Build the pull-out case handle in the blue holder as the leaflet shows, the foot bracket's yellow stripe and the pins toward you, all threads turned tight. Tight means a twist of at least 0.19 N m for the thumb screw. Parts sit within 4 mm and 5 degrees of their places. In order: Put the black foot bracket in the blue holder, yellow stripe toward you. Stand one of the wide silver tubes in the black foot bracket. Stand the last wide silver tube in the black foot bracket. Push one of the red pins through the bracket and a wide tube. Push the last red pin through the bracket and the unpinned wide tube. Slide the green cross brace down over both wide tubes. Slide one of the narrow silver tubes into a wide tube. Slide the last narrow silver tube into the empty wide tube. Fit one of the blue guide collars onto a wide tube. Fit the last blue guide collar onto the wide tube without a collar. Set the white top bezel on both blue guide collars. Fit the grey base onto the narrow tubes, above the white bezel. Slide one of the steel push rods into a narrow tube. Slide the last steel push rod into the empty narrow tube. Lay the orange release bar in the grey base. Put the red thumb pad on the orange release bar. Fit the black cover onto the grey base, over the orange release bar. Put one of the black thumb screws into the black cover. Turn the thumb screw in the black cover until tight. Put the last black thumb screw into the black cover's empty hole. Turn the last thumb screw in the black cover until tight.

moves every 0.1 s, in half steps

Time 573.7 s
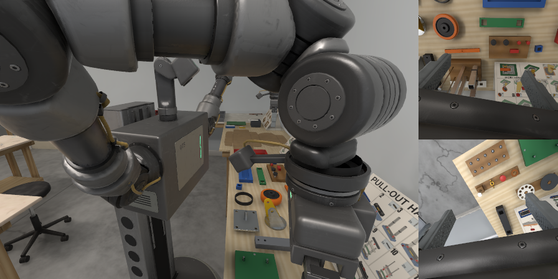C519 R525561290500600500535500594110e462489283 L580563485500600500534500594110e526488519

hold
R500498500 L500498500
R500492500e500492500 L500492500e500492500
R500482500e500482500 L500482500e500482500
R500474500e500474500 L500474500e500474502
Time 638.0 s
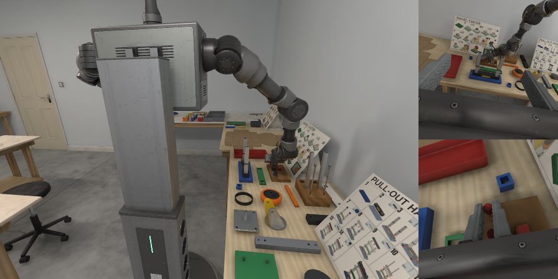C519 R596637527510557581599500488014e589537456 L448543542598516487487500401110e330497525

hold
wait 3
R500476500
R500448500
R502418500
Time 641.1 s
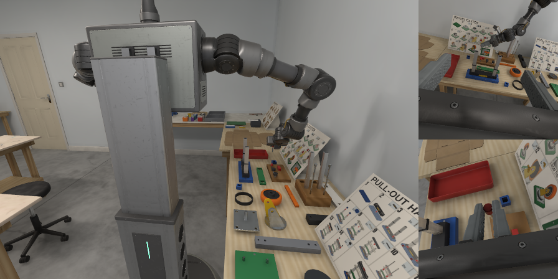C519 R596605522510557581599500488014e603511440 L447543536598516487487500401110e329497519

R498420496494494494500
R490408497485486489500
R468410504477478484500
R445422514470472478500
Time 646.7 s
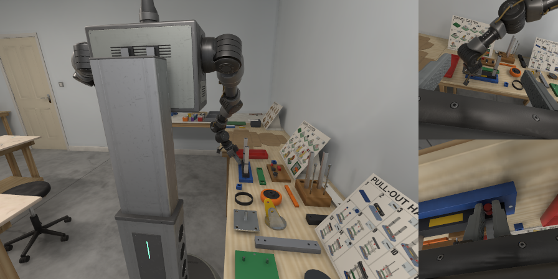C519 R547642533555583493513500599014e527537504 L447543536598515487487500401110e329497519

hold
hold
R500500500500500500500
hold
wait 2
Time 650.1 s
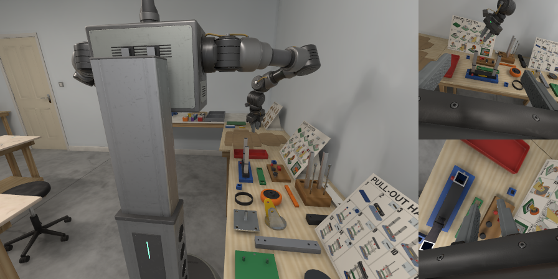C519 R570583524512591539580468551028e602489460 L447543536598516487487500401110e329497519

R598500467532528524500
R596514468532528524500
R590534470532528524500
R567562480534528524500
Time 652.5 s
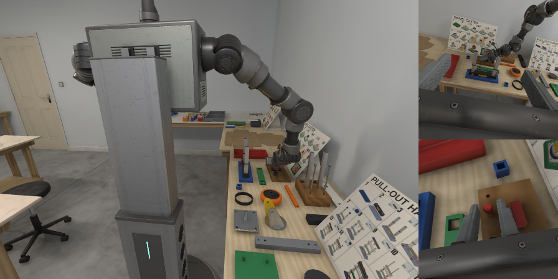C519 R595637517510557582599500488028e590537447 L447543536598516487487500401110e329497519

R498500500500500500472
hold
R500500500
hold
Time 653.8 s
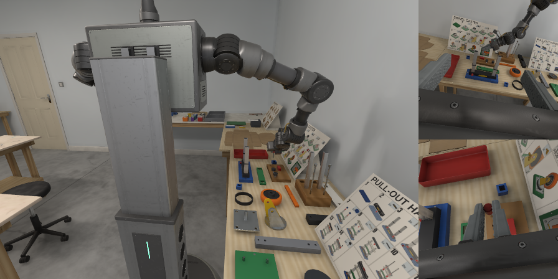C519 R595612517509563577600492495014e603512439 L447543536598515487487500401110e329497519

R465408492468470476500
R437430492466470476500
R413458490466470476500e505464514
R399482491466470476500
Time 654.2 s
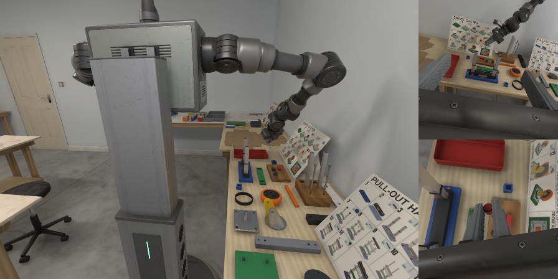C519 R583597515506578563595477519014e607498435 L447543535598515487487500401110e329497519

R395496491466470476500
R393504491466472474500
R393506489466472474500
R393504489466470474500e433504675
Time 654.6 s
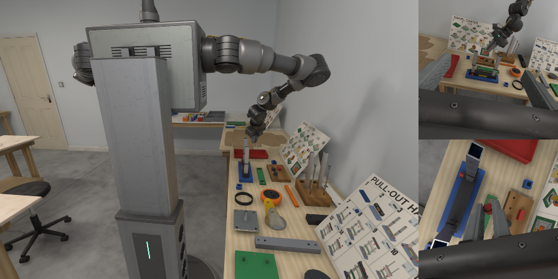C519 R561597512510589545584468545014e603499455 L447543536598516487487500401110e329497519

R395502487464470474500
R399502485466472472500
R398502481466472472500
R400502471466472472500e317494669
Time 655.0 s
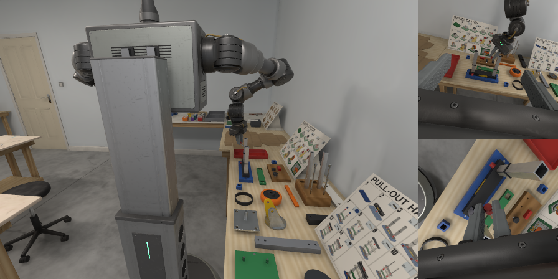C519 R539597509518595526565469569014e579499493 L447543536598516487487500401110e329497519

R407506460466472470500e297482648
R433532456468472470500e320508600
R457564459468472472500e357548554
R480590469468472474500
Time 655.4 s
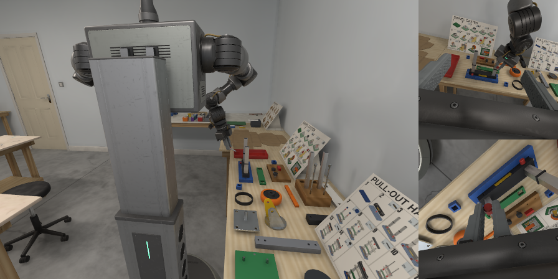C519 R524604500534593509543476587014e543502515 L446543536598515487487500401110e329498519

R497598484468472476500
R503604492468472476500
R504604496468472478500
R502600498475476482500
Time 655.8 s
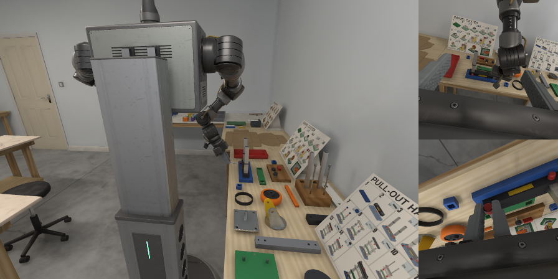C519 R524626498550586496521492597014e527521513 L447543536598516487487500401110e329497519

R504594498481480485500
R520568497489488493500
R534542496498496498500e520538475
R538518495e541520481
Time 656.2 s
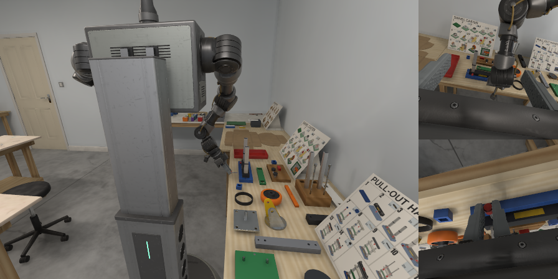C519 R528641497557582493512500599014e522534507 L447543536598515487487500401110e329497519

R532506494e535510490
R516500497
hold
hold
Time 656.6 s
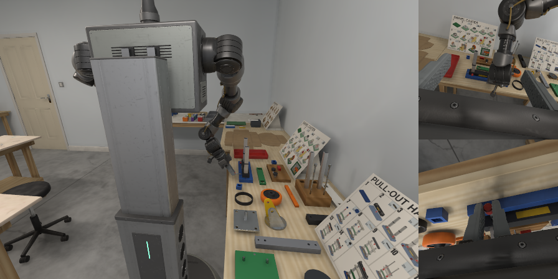C519 R532642497556582493512500599014e527535506 L447543536598516487487500401110e329497519

R500500500
hold
R506500498
R508498499
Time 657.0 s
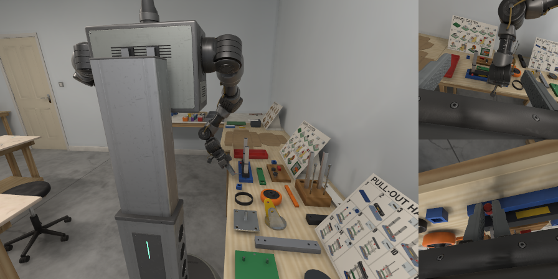C519 R532642497556582493512500599014e527535506 L447543536598516487487500401110e329497519

R510498499500502502500
R510500497
R510500497500500500500
R512500499
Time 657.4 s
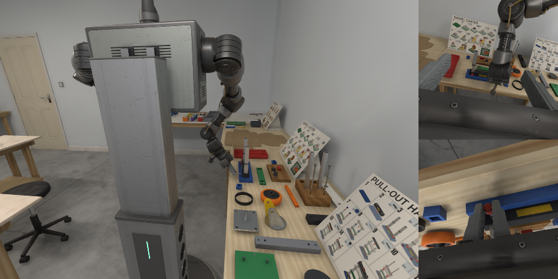C519 R534642496556583493513500599014e529534506 L447543536598515487487500401110e329497519

R512500499
R512500499
R512500499
R512500499e518502493
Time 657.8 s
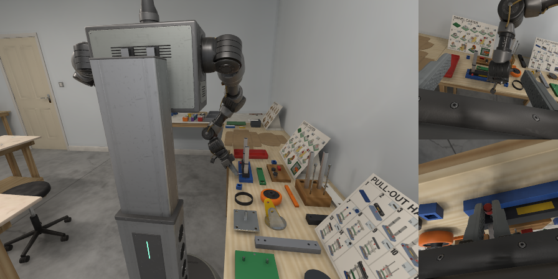C519 R537642496556582493513500599014e531534505 L447543536598515487487500401110e329497519

R512500497e519504491
R514500497e520504493
R512500497e516504495
R512500499e514502495
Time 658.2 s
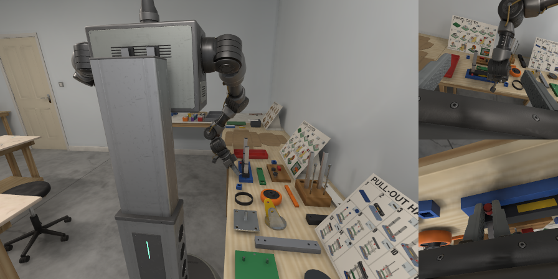C519 R540642496556582493513500599014e535535504 L447543536598516487487500401110e329497519

R512500499
R510500499
R510500497
R512500497
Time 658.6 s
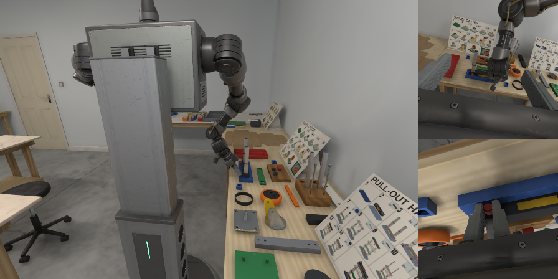C519 R542642496556582493513500599014e537535503 L447543536598515487487500401110e329497519

R512500499
R508500499
hold
hold
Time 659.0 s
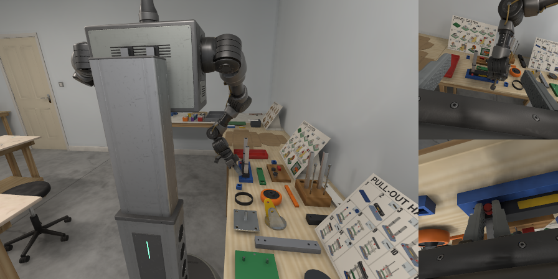C519 R543642495556583493513500599014e538534503 L447543536598515487487500401110e329497519

hold
R502500500500500500500
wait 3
R500500500
hold
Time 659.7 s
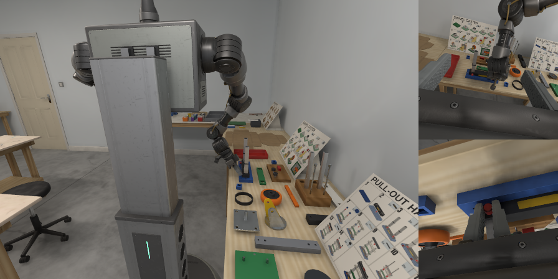C519 R543642496556583493513500599014e538534503 L447543536598515487487500401110e329497519

hold
hold
R500500500500500500511
hold
hold
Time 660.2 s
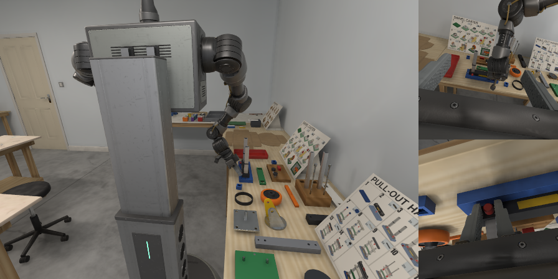C519 R543642496556583493513500599025e538534503 L447543536598515487487500401110e329497519

hold
R498498500
R480494501
R462482505
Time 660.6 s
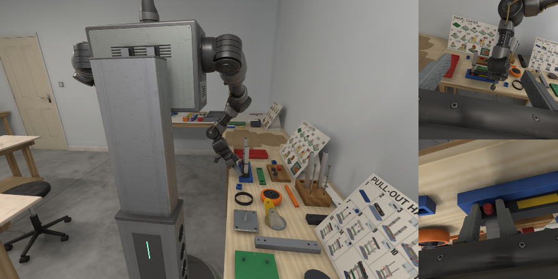C519 R541641496556583493513500599025e537534503 L447543536598516487487500401110e329497519

R460452505
R470420504500502500523e490446535
R484400503504512502500e501414544
R494392500508524505500e513394543
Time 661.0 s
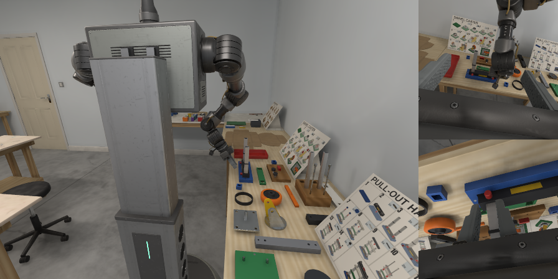C519 R534627497555583493516499599028e535524510 L447543536598515487487500401110e329497519

R500388496511534507500e530386534
R500390496511538509500e544390521
R500392496511538509500e543386513
R502390498511540509500e546384503
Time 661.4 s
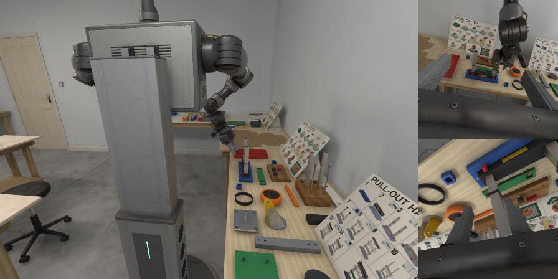C519 R534604496546588487540492591048e542500515 L447543536598515487487500401110e329497519

R516394501513540509500e569388485
R536406502513540509500e592402464
R567434506511540509500e612424442
R591462508511538511500e631452417
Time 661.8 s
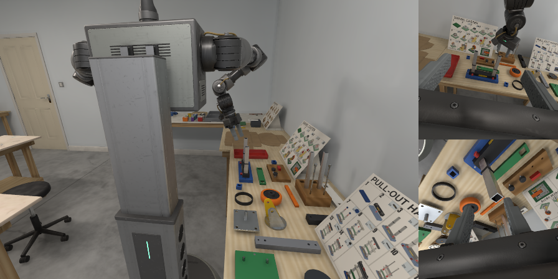C519 R541584497536592484564488576048e560480509 L447543536598515487487500401110e329497519

R607484511513538511500e636478399
R607498513515538509500
R603512511513538509500
R595526512513538509500e587526398
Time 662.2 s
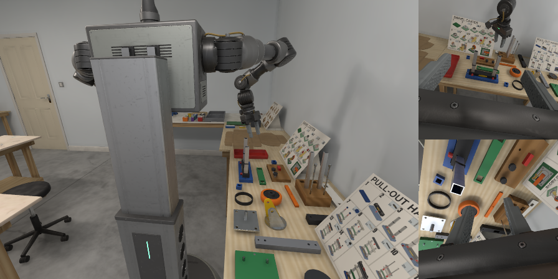C519 R563584499524596484584488553048e586477487 L447543536598516487487500401110e329497519

R575554511515538509500e565560416
R553584507515538509500e542576435
R526602504513536509500e521582458
R506606504513536509500e507570478
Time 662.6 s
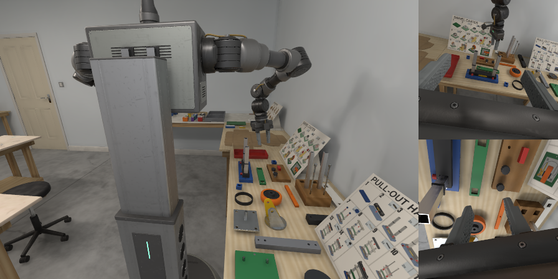C519 R575599501513598488596491527048e595491473 L447542536598516487487500401110e329497519

R496612502515538509500
R492610503517538509500
R492610503515536509500
R492608503515534509500
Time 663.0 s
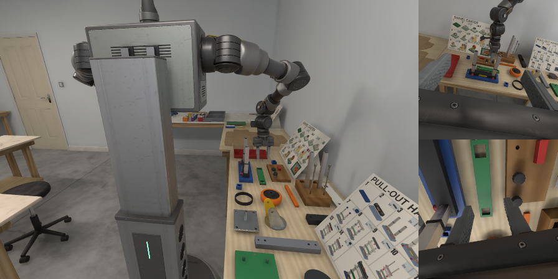C519 R575622501504600495600496499048e594506471 L447543536598516487487500401110e329497519

R492596505511524507500
R494576502506514506500
R492554503
R494536498
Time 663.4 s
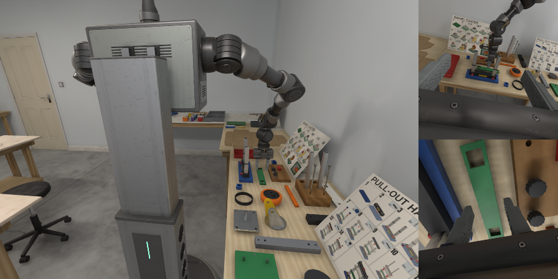C519 R575639502500600499599500487048e590518471 L447543536598516487487500401110e329497519

R496518500
hold
hold
hold
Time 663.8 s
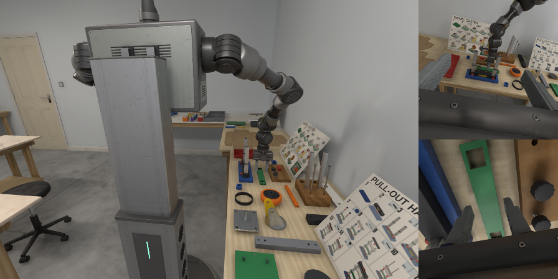C519 R575641502500600500599500487048e589519471 L447543536598516487487500401110e329497519

R498518500
R496536500
R496538500
R498526500
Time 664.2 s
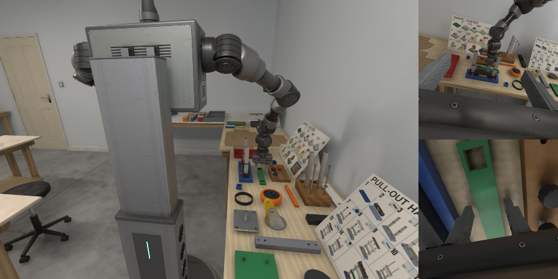C519 R574647502500600500599500487048e586524473 L447543536598516487487500401110e329497519

R498514500
hold
hold
R500500500502500500460
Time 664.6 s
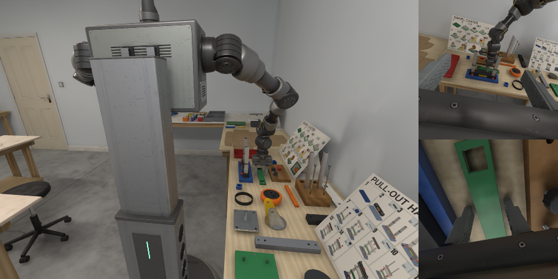C519 R574649502500600500599500487048e585525473 L447543536598516487487500401110e329497519

R500500500502500500460
R500500498500500500460
R500498500500500500460
hold
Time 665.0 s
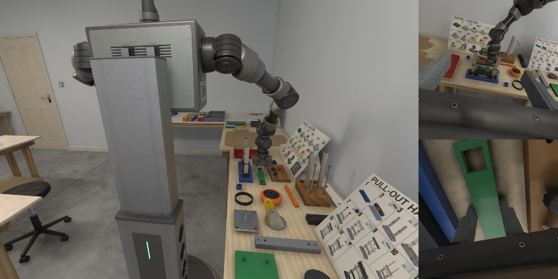C519 R574649502500600500599500487035e586525473 L447543536598516487487500401110e329497519

hold
R500500500
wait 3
R500476500e510478503
R500450500
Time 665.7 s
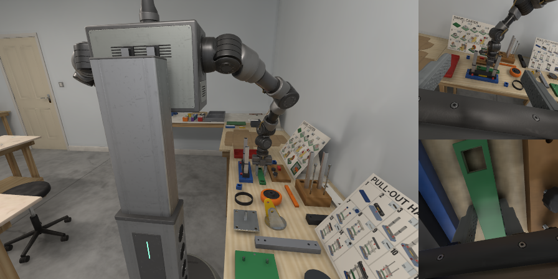C519 R574647502500600501599500487035e586524473 L447543536598516487487500401110e329497519

R500424500
R500406498
R500396502
R500396506
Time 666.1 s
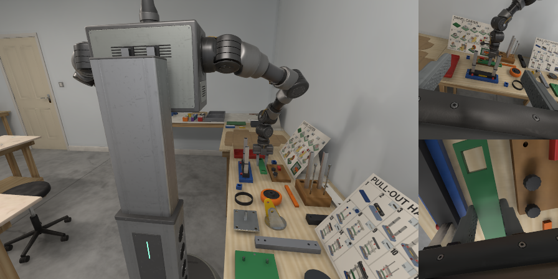C519 R574629502500600501599500487035e594510469 L447543536598515487487500401110e329497519

R501398518
R500400530
R493406541e503444516
R479414545498498500500e494452528
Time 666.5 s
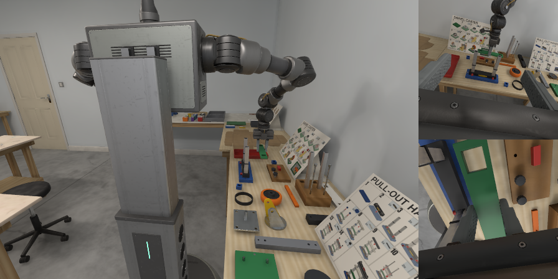C519 R574608508500600501599500487035e598498467 L447543536598515487487500401110e329497519

R453422539
R430430529
R417440518
R415450512
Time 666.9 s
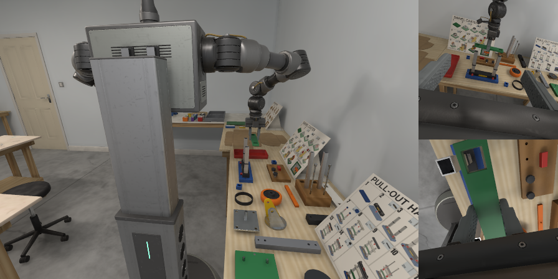C519 R561593514500600501599500488035e595492474 L447543536598515487487500401110e329497519

R436484508
R462520505
R484536501
R498530500
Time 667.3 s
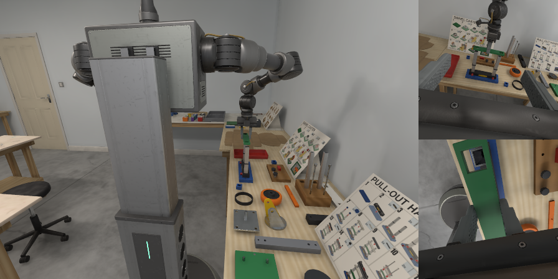C519 R551594515500600500599500488035e591493481 L447543536598515487487500401110e329497519

R502516500
hold
hold
hold
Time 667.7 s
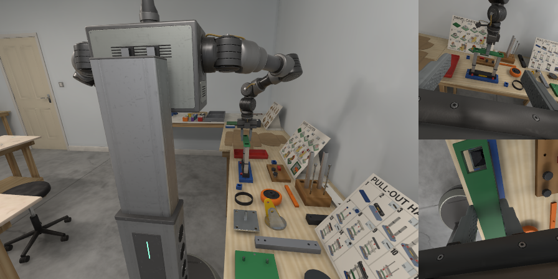C519 R551596515500600500599500488035e590495481 L447543536598516487487500401110e329497519

hold
hold
R502502500
R504506498
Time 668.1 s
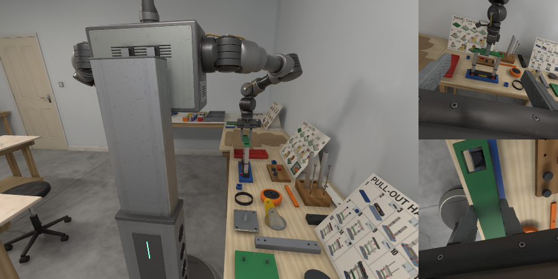C519 R551596516500600500599500488035e590495481 L447543536598516487487500401110e329497519

R504508498500498500500
R502510498
R500510500
R500510498
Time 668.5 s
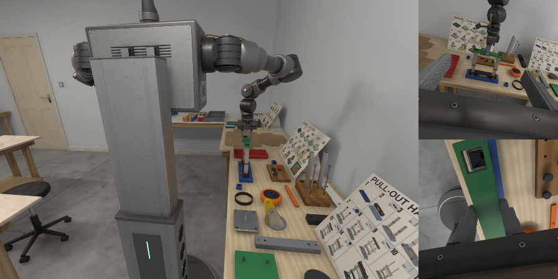C519 R552598515500600501599500488035e590496481 L447543536598515487487500401110e329497519

hold
hold
hold
R500490500
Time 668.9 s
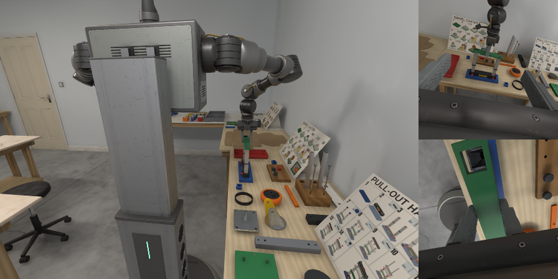C519 R552598515500600501599500489035e590496480 L447543536598515487487500401110e329497519

R500480498e498484504
R500486500494500500500
R500500498488500501500
hold
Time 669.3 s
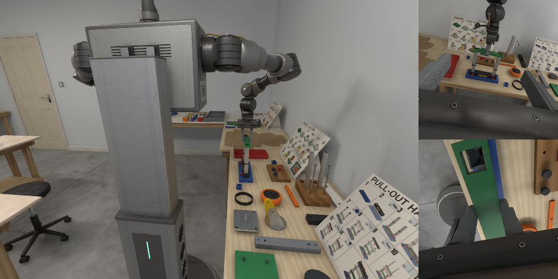C519 R552597515499600495599500488035e589494482 L447543536598516487487500401110e329497519

hold
hold
hold
hold
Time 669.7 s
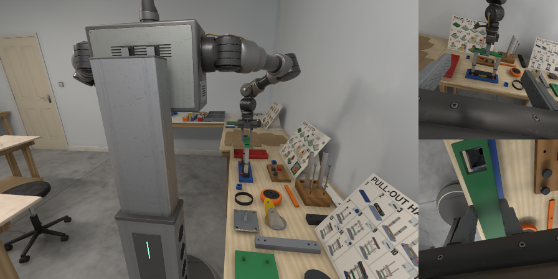C519 R552597515499600495599500488035e589494483 L447543536598516487487500401110e329497519

hold
R500502500
R500506500
R500510500
R500510500
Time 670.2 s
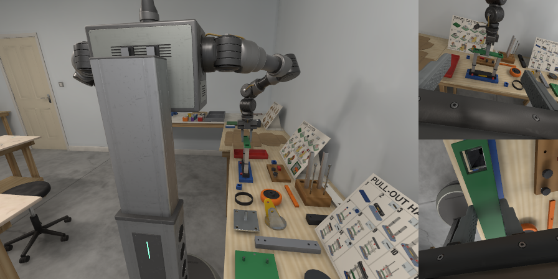C519 R552598515500600495599500488035e589495483 L447543536598516487487500401110e329497519

hold
hold
hold
R500494500
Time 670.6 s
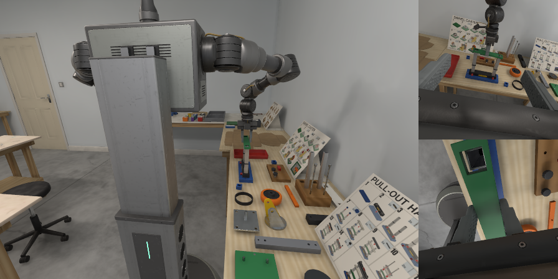C519 R552598515500600496599500488035e589495483 L447543536598515487487500401110e329497519

R500486498496500502500
R500488498494500502500
R500496496494500500500
R498500498496500500500
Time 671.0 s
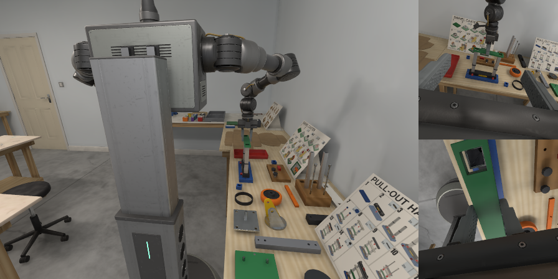C519 R552597515499600492599500488035e588494483 L447543536598516487487500401110e329497519

hold
hold
hold
hold
R500504500
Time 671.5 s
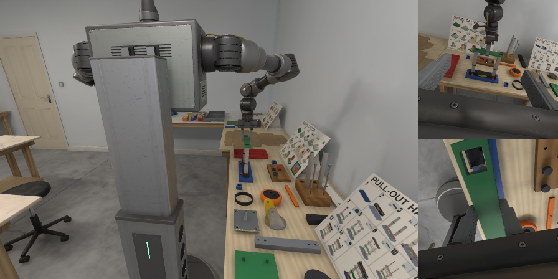C519 R552597515499600492599500488035e588494484 L447543536598516487487500401110e329497519

R500508500
R500512500
R500510500
R500500500
